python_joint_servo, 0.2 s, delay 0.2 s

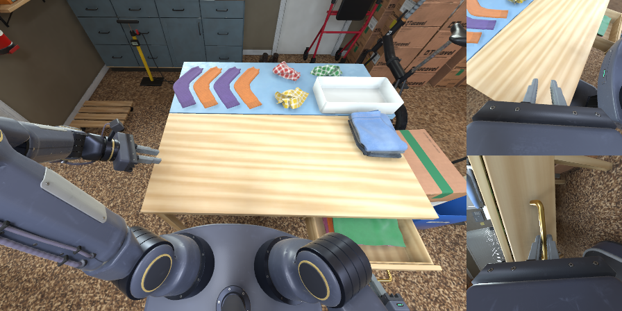R joints -24 -83 -125 92 -2 48 -46, 41 -507 708, 86 0 -50, -50 -1 -86, 10. L joints -22 12 -64 120 44 64 -133, 361 271 1010, 30 -64 -71, -91 -42 0, 25. Torso joints 529. Base. Camera 39 2 1529, 54 2 -84, 3 -100 0
right.servo_j([-0.422, -1.455, -2.176, 1.602, -0.037, 0.844, -0.802])
right.gripper.move(0.010)
left.servo_j([-0.384, 0.210, -1.120, 2.087, 0.767, 1.121, -2.324])
left.gripper.move(0.025)
torso.move(0.529)
base.move(0.000, 0.000, 0.000)

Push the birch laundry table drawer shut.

right.servo_j([-0.458, -1.456, -2.167, 1.656, -0.031, 0.763, -0.774])
right.gripper.move(0.000)
